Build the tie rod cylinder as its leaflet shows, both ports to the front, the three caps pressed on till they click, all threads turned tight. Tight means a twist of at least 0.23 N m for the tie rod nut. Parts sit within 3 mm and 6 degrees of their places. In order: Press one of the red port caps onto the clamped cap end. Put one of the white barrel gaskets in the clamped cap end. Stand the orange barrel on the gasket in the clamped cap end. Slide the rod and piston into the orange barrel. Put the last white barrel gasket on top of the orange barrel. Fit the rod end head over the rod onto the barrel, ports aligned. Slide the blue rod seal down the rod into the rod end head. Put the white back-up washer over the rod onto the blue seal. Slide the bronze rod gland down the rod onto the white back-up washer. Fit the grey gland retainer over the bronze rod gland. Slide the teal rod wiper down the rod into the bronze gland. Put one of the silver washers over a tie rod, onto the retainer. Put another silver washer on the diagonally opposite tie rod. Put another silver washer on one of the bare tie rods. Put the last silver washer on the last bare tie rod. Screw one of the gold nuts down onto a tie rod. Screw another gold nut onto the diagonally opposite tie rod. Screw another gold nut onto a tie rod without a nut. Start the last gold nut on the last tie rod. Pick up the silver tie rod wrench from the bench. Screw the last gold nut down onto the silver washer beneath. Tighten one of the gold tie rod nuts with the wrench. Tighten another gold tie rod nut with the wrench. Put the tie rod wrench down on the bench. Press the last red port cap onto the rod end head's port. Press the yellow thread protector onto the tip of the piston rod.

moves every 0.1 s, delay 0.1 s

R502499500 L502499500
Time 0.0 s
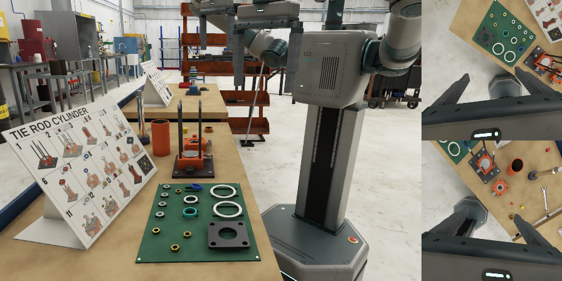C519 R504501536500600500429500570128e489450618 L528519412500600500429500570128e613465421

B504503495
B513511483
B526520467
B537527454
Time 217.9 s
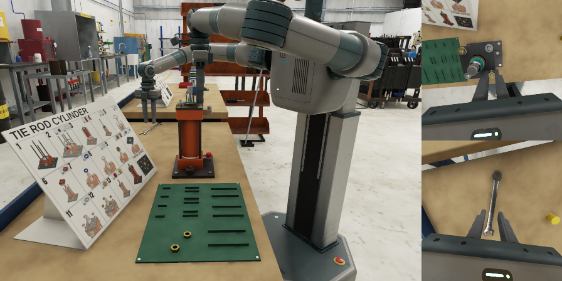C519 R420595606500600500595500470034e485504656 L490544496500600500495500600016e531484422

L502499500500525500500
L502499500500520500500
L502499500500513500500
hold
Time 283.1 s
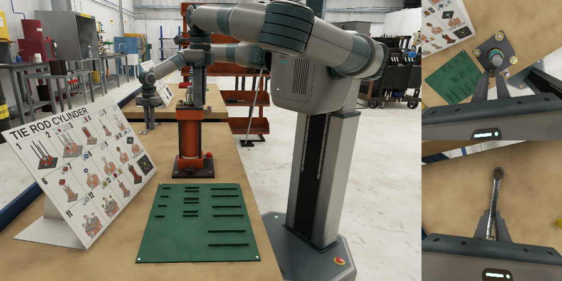C519 R419604606500600500595500470017e483505654 L490543479500600500527500596026e539486410

L501499500500424500500e502486502
L501499500500421500500
L502499500500420500500
L502499500500419501500e504482502
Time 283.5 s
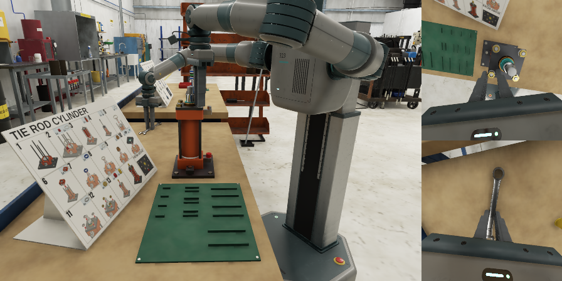C519 R419604606500600500595500470017e483505654 L490543479500600500447500585025e540481410

L501499500500419501500
L501499499501419501500
L501499500501420501500e504482503
L501499499501420500500
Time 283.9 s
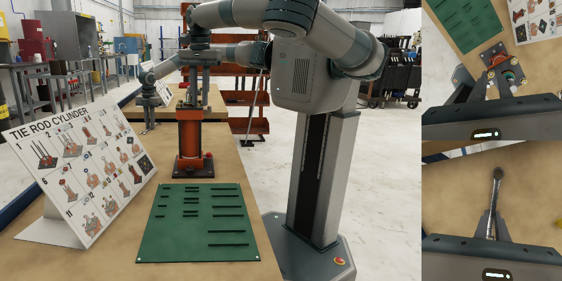C519 R419604606500600500595500470017e483505654 L490543479500600500401500513025e542476411

L501499500501420500500
L502499500501419500500e504479507
L501499500500419500500
L501499500500419501500
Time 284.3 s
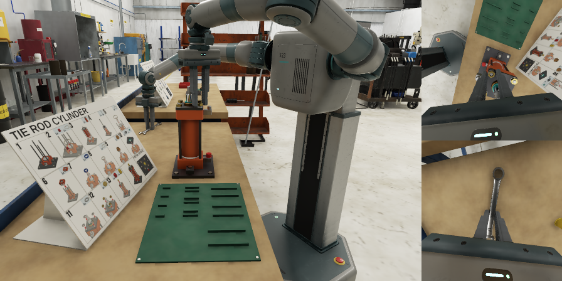C519 R419604606500600500595500470017e483505654 L490543479500600500426500433025e543469412

L501499500500419501500
L502499499500420501500e505476510
L502499499500420500500
L501499500501420500500
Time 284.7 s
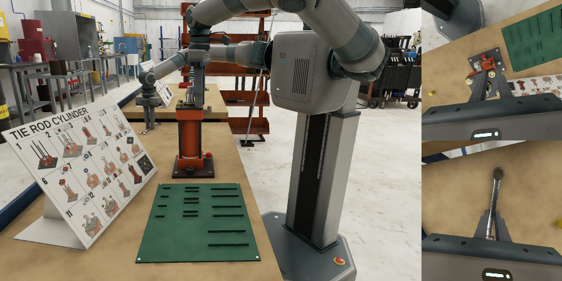C519 R419604606500600500595500470017e483505654 L490543479500600500504500400025e545461415

L501499500500419500500
L501498499500419501500e506473516
L501499499500419500500
L501499499500420501500
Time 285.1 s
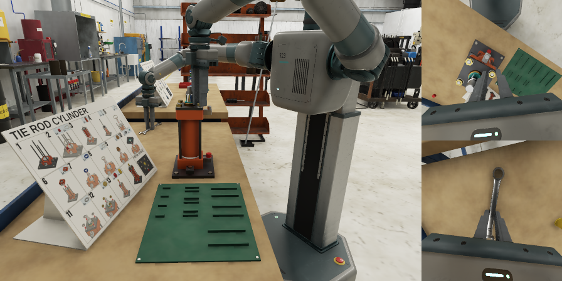C519 R419604606500600500595500470017e483505654 L490543479500600500579500439025e547453419

L501499500500424500500
L501498500500444500500
L501498500500471500475
L501499500500510500500
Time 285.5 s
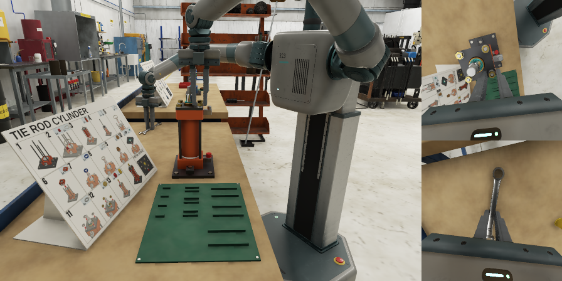C519 R419604606500600500595500470017e483505654 L490543479500600500600500499025e549447423

L501499499500544500500e495515489
L501499499500566500500
L500499499500577501500
L500499499500581501500
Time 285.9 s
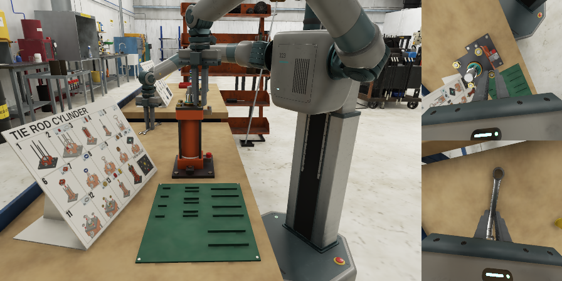C519 R419604606500600500595500470017e483505654 L491543479500600500586499449016e547452420

L500499499500582500500
L500499500500582500500
L500499500500582500500e493528488
L500500500501583500500
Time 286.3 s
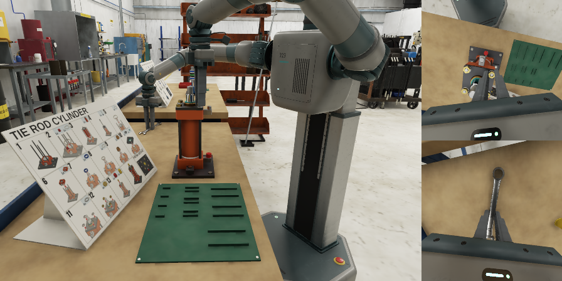C519 R419604606500600500595500470017e483505654 L491543479500600499526499404016e546459416

L500500500501583500500
L500500500501583500500
L500500501500583500500e493525493
L500500501500583500500
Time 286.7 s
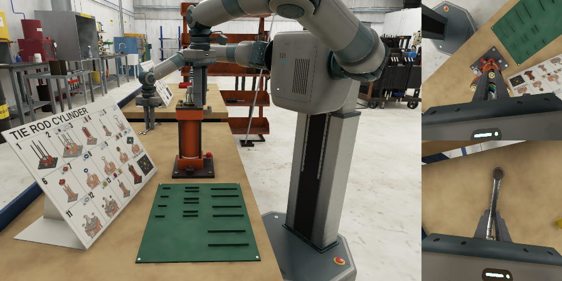C519 R419604606500600500595500470017e483505654 L491543478500600499433500426016e543469412

L500500501500582500500
L500500501500581500500
L500500501500580500500e494522497
L500500501500580499500
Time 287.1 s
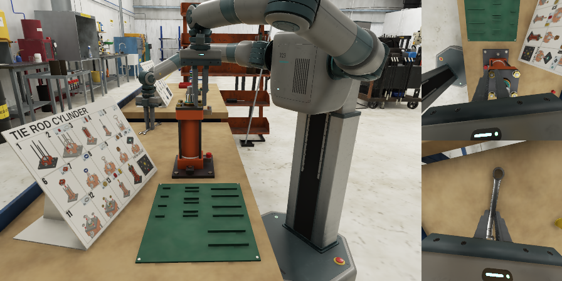C519 R419604606500600500595500470017e483505654 L490543478499600499400499503016e542475411

L501500501500579499500
L501500501500579499500e495518499
L501500501500579499500
L501500501500579499500
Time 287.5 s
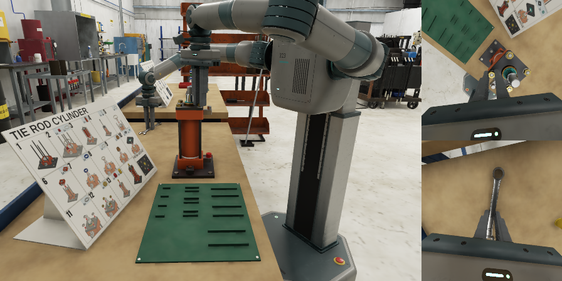C519 R419604606500600500595500470017e483505654 L490544478500600500436500577016e540481410

L501500501500579499500
L501500501500579500500
L501500501500579500500e496515500
L501500501500566500500
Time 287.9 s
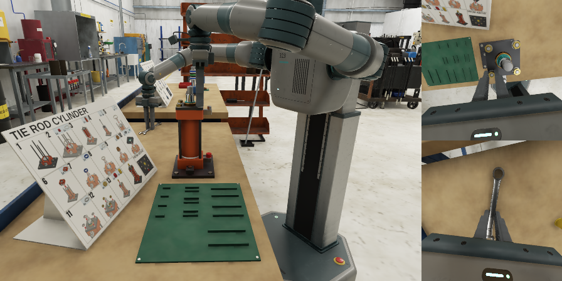C519 R419604606500600500595500470017e483505654 L490544478500600500515500599016e539486410

L501500500500544500500
hold
hold
hold
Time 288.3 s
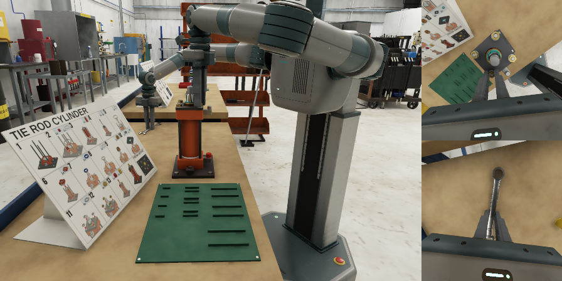C519 R419604606500600500595500470017e483505654 L490544479500600500551500586016e539487410

hold
hold
L501499500500476500510
L501499500500452500509
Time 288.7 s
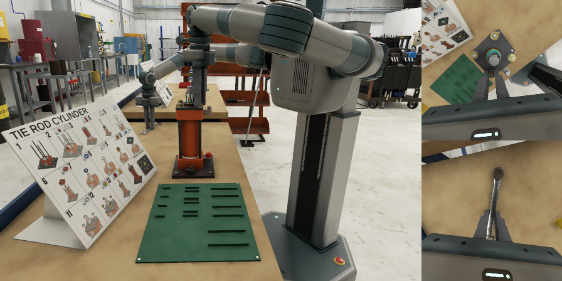C519 R419604606500600500595500470017e483505654 L490544479500600500548500588022e539487410

L502499500500432500500
L502499500500424500500e503486501
L502499500500421501500
L501499500500420501500
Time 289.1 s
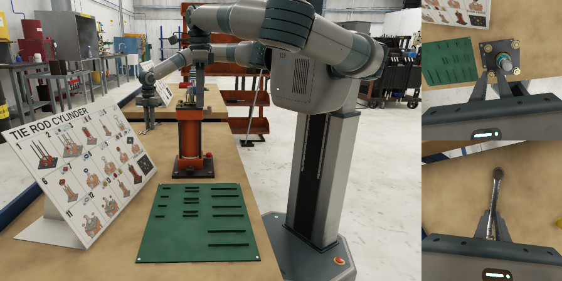C519 R419604606500600500595500470017e483505654 L490544479500600499474501596025e540483410

L501499500501419501500
L501499499501419500500e504483502
L501499499501419500500
L501499499501419500500
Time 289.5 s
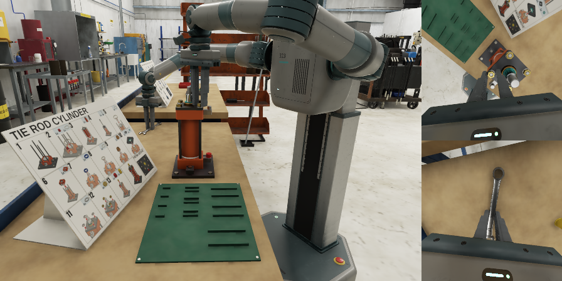C519 R419604606500600500595500470017e483505654 L490544479500600500409500542025e541478411

L501499500500420501500
L501499500500420501500
L502499500500420500500e504480505
L501499500501419501500
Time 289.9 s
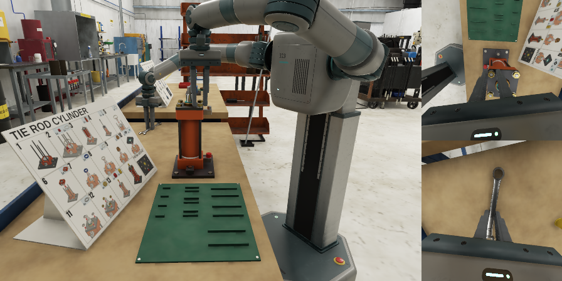C519 R419604606500600500595500470017e483505654 L490544479500600500410500457025e542472412

L501499500501419500500
L501499500500419501500
L501499500500420500500e505476509
L502499500500420500500
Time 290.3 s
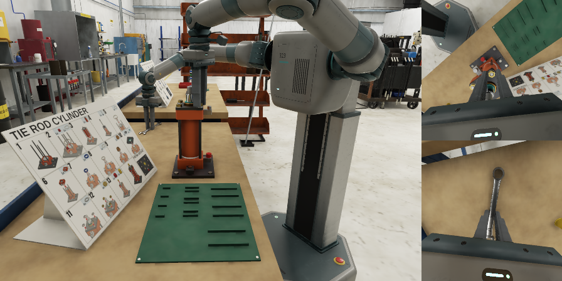C519 R419604606500600500595500470017e483505654 L490544479500600500475500403025e544465414

L502499499500420500500
L502499499500419501500
L501499499500419501500
L501498500500419501500e506472516
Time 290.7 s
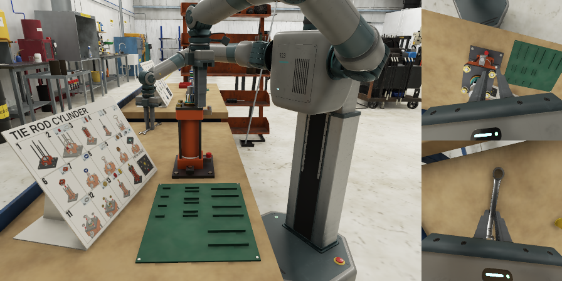C519 R419604606500600500595500470017e483505654 L490544479500600500558500419025e546457417

L501499500500420500500
L501499500500424500500
L501499499500444500500
L501498499500471501475
